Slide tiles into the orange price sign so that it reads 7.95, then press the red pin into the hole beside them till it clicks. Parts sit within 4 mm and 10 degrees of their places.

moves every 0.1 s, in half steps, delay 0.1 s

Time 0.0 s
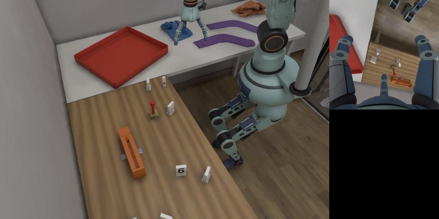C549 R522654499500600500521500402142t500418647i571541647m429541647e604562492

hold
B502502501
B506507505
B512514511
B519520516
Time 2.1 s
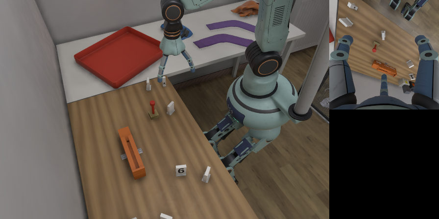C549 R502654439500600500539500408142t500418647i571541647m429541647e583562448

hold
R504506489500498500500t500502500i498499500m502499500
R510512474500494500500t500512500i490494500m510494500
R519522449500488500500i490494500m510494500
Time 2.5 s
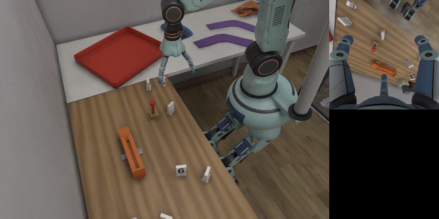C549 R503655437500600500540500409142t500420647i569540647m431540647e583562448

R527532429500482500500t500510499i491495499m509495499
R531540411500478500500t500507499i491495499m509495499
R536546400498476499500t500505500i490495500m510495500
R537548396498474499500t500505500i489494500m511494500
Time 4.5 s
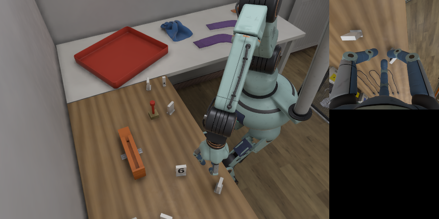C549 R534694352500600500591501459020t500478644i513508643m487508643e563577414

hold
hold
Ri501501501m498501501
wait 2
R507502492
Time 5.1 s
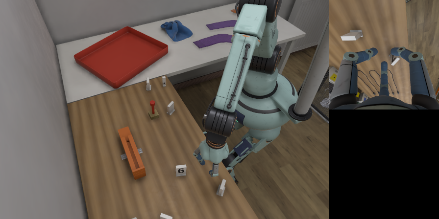C549 R534694352500600500591500459036t500474646i523513647m478513647e563577414

R517502483
R529504468
R540504457
R541504453
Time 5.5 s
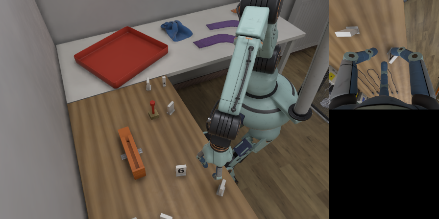C549 R538694348500600500591500459036t500474646i523513647m478513647e564577411

R536504460
R525504473
R515502484499502497500
R507500492
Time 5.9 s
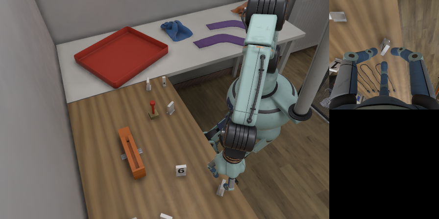C549 R546695340499600500591501459036t500474646i523513647m478513647e566580406

R503500499500500500500
hold
hold
hold
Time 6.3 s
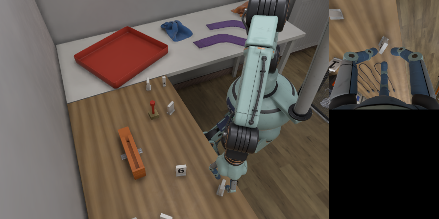C549 R547695339500600500591500458036t500474646i523513647m478513647e566580406

R500518500
R501538498
R501560498
R500570500
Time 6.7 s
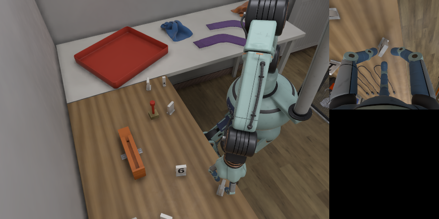C549 R547701339500600500591500458036t500474646i522513647m478513647e565582404

R500558500
R502536501
R502516501
R500506500
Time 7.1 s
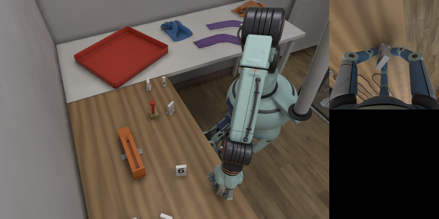C549 R547712339500600500591500458036t500474646i522513647m478513647e563587398

hold
hold
Rt500504500i495497500m505497500
hold
Rt500505500i495497500m505497500
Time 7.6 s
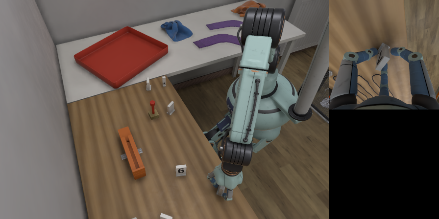C549 R547712339500600500591500458034t500475646i522513647m478513647e563587398

Rt500504501i495497500m505497500
Rt500504500i495497500m505497500
Rt500505500i495497500m505497500
Rt500506500i495497500m505497500
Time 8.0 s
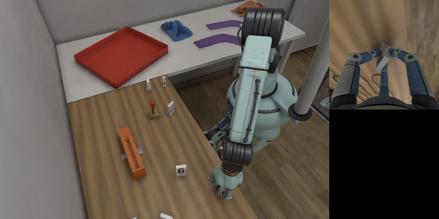C549 R547712339500600500591500458021t500481647i515509647m485509647e563587398

Rt500501500i495497500m505497500
Rt500499499i494496499m501499499
Ri493495499
Rt500504498i497498498m503497498
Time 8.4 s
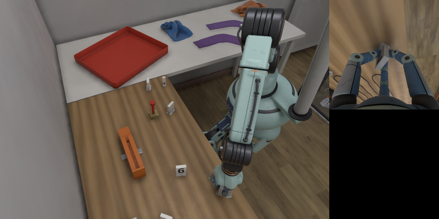C549 R547712339500600500591500458014t500481647i511507648m488507648e563587398

Rt500509497i495496496m508495496
Rt500512496i492494494m512493495
Rt500512495i489491492m512492493
R500498500t500512495i490491493m509492494
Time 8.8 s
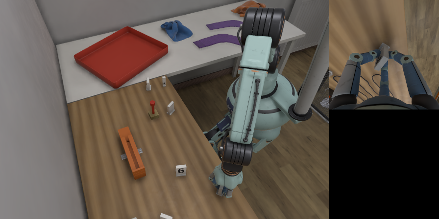C549 R547712339500600500591500458009t500483647i508506646m492506646e563587398

R500486500t500511495i489492493m509492494
R499468502
R497442501500502500500
R494422504500504500500
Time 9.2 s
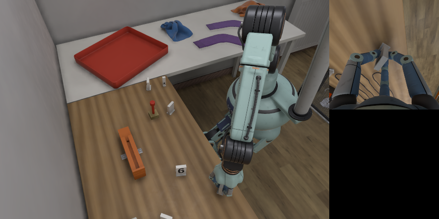C549 R547708339500600500591500458007t500483647i506506646m494506645e563585399

R479424516500514500500
R460438526500526500500
R442464536501538498500i491492494
R430486544501546498500
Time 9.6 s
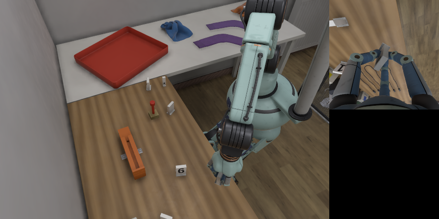C549 R542693342500600499586500449007t500483647i506506646m494506645e565578409

R422496550502552501500
R418500554502556501500
R413500555500558500500
R413500555499558502500
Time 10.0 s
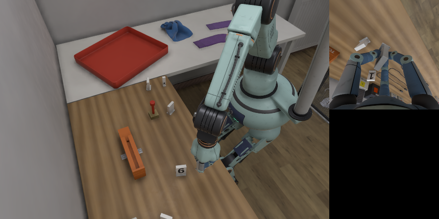C549 R525691353501600500560500420007t500483647i506506646m494506645e560578414

R414500557501558503500
R414500557502558501500
R413500555502558501500
R414502553502556501500
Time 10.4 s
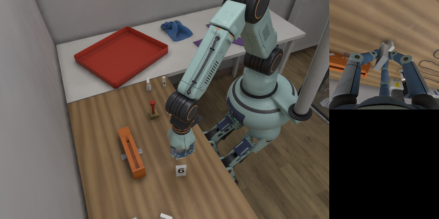C549 R506691365500600500520500402007t500483647i506506646m494506645e553579419

R413500555500556500500
R414500557499556502500
R414500557501558503500
R413500555502558501500i492491494m508491494
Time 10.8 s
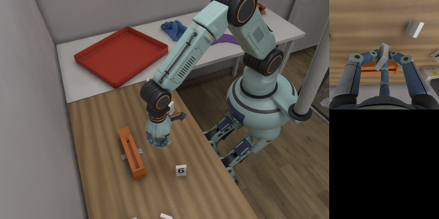C549 R487691377501600499477500403007t500483647i506506646m494506645e546582422

R413500555502558501500
R413500555501558503500
R416500554499556502500
R418500554499554502500
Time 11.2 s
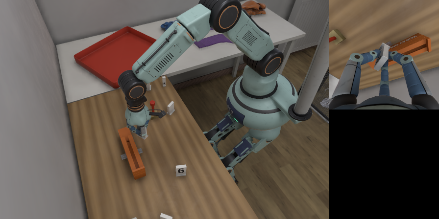C549 R468691389500600500437500422007t500483647i507506646m493506645e536588425

R426500549500548500500
R438502539502542501500
R453512527502534501500
R467522515499524502500
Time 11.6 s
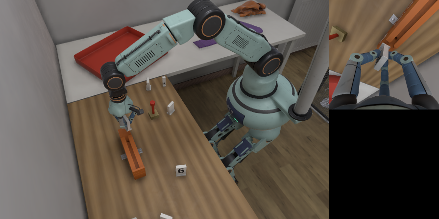C549 R452691400501600500413501451007t500483647i507506646m493506645e527597428

R483526504499512502500
R496522499
R501514496
hold
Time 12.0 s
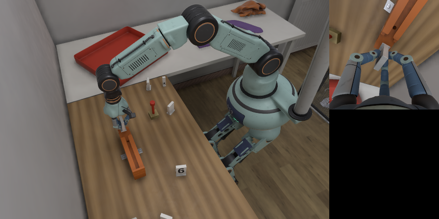C549 R447696401500600500408500461007t500483647i507506646m493506645e523601428

hold
R500498500500502500500
hold
hold
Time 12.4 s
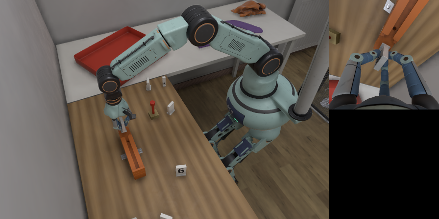C549 R447697401500600500408500462007t500483647i507506646m493506645e523602428

hold
R499506497505500493500
R500514496507500488500
R501516492505500491500
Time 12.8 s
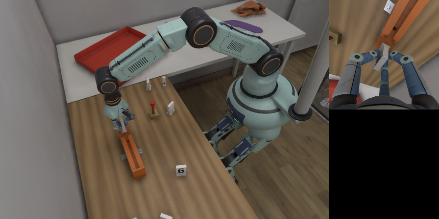C549 R447697401503600502408504462007t500483647i507506646m493506645e522603428

R504512489
R510506480t500512494i493491494m508491494
R512502475
R510498474496500499500
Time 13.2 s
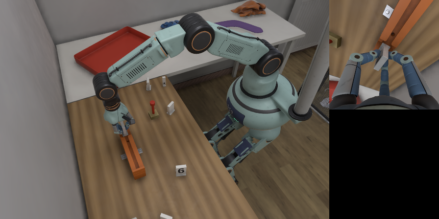C549 R449700397506600504408507462007t500483647i507506646m493506645e521607425

R508496478494500498500
R508496478
R511498472
R513498464502500501500
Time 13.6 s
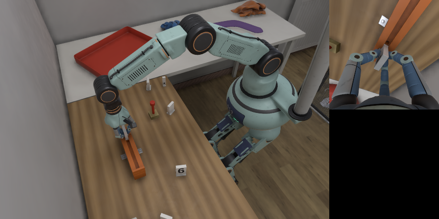C549 R451699392507600501408507462007t500483647i507506646m494506645e522607424

R517498460504500501500
R521500450504500501500
R524500443504500501500
R524498441
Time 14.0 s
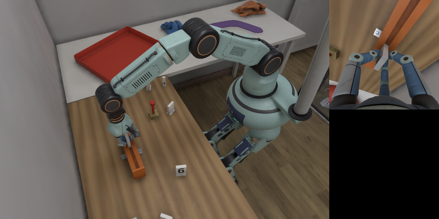C549 R455699382506600504408507462007t500483647i507506646m493506645e523607419

R523498440
R523498440t500513494i494491495
R524498441
R520498448
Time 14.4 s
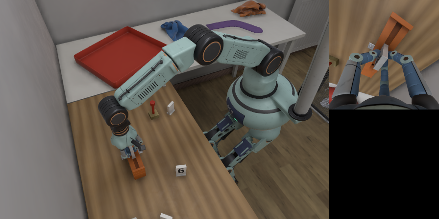C549 R460699369506600505408507462007t500482647i507505646m493505645e526609412

R517498455
R514498463
R511498472
R508498479
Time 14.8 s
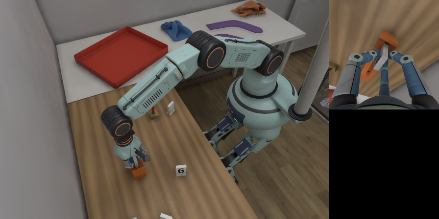C549 R464699360506600505408507462007t500482647i507505646m494505645e527611407

R504498489
hold
R499498497
hold
hold
